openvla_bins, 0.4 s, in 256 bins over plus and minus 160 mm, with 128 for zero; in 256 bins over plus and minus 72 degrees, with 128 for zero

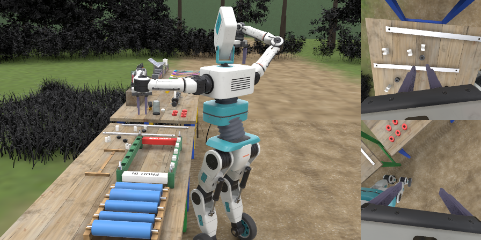R 427 -424 2397, -1 96 29, 77 -18 61, 128. L -249 -50 2114, -1 96 29, 99 -3 13, 34. Base. Camera 721, 1 -96 -29

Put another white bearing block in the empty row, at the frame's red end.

128 128 128 128 128 128 255 137 153 182 128 116 125 68 128 128 128
